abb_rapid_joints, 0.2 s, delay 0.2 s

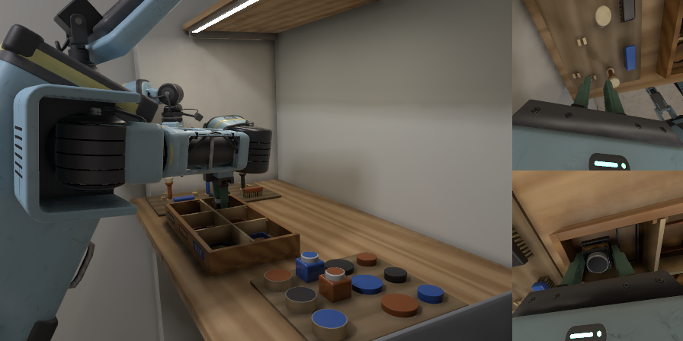R joints 114 -7 -87 69 82 -91 88, 506 108 38, 0 1 -100, -22 -97 -1, 49. L joints 139 63 -99 105 -80 95 2, 491 353 154, 0 0 -100, -64 -77 0, 24. Torso joints 351. Base. Camera -85 -843 358, 59 78 -19, 79 -61 -4
T_ROB_R: MoveAbsJ [113.9,-6.9,-86.6,68.7,81.7,-91.0,88.2], vmax, fine, tool0;
T_ROB_R: g_MoveTo 49.1;
T_ROB_L: MoveAbsJ [138.8,63.0,-98.8,105.1,-80.4,95.1,2.4], vmax, fine, tool0;
T_ROB_L: g_MoveTo 24.2;
Set_torso [350.7];
Set_base [0.0,0.0,0.0];

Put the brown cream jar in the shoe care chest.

T_ROB_R: MoveAbsJ [117.0,-6.7,-85.8,69.3,84.4,-92.5,88.7], vmax, fine, tool0;
Set_base [0.0,-0.1,0.0];
